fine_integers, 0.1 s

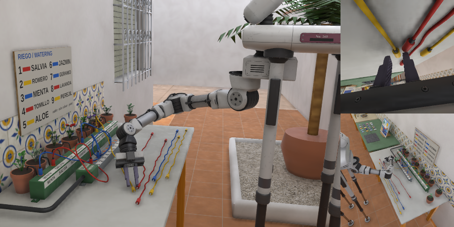R 596 350 28, -40 58 -71, -83 -56 2, 22. Base. Camera 89 1435 592, 31 -92 -23, -95 -32 2
59641,35023,2841,-23092,12424,9632,2225,0,0,0

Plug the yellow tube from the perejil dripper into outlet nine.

59699,35630,1941,-23110,12397,9615,2225,-3,-10,0
